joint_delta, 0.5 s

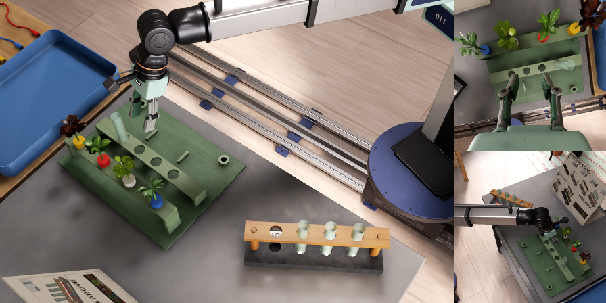R joints 14 94 193 197 8 -74 157, 953 -199 206, 36 5 -93, 14 -99 0, 44. Torso joints 690. Base. Camera 1137 563 1164, -26 -50 -83, -85 53 -5

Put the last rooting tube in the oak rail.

R546480530530493526520500
